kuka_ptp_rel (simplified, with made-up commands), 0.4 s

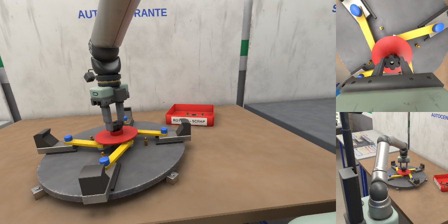R joints -61 52 -27 72 24 61 151, 489 459 106, 0 0 -100, 87 -50 0, 42. Torso joints 554. Camera -4 332 287, 95 -8 -30, -9 -99 -5

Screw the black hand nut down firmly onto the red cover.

PTP_REL {A1 -0.05, A2 0.06, A3 -0.16, A4 -0.03, A5 0.16, A6 0.01, A7 1.25}
GRIP(55.3)
